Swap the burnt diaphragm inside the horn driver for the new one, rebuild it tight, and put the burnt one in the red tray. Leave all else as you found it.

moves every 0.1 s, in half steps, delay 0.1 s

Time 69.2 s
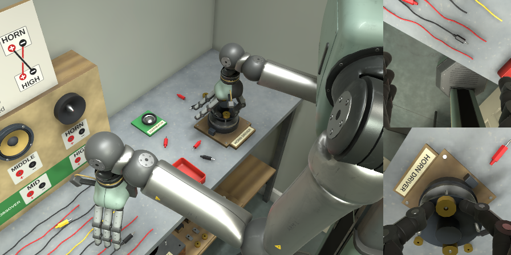C546 R533722481500600500400500494030t500475645i523600631m500523647r477601630e612669436 L460699371500600500528500596126t500576645i523426647m500426647r477426647e538668335

Rt500505500m500495500
Rt500505500
Rt500503500m500498500
Rt500504499i500502498m500494499r500501499
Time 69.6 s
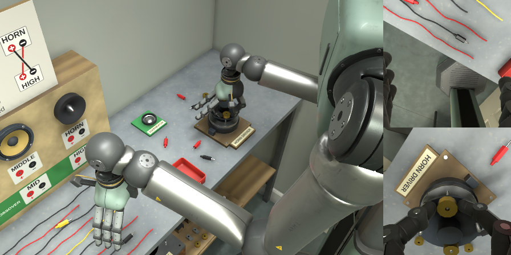C546 R534722480500600500400500494024t500478645i523600632m500520647r477601630e612669436 L460699370500600500528500596126t500576645i523426647m500426647r477426647e538668335

Rt500508497i500499500m500489496r500498502
Rt500511496i500496503m500483494r500495504
Ri500494504m500485494r500492506
Rt500510496i500495504m500485494r500492506
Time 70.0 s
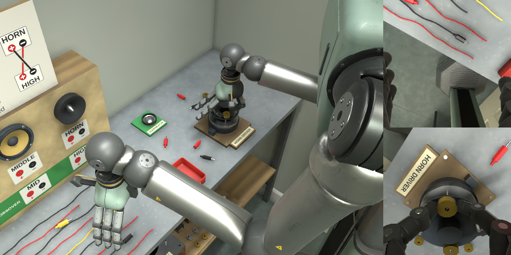C546 R534722480500600500400500494019t500481644i523594636m500517646r477598633e612669436 L460699371500600500528500596126t500576645i523426647m500426647r477426647e538668335

Rt500510497i500497502r500493505
Rr500493504
Ri500499500r500493504
Ri500498501r500493504
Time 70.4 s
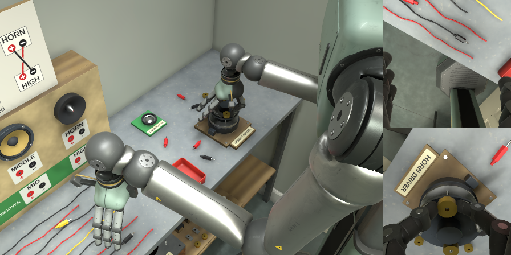C546 R534722480500600500400500494019t500481644i523589640m500517646r477590639e612669436 L460699371500600500528500596126t500576645i523426647m500426647r477426647e538668335

R502498500500498500500i500496502r500493504
R502498500500484500500i500494503r500493504
R502496500500466500500
R502496500500438500500i500495503
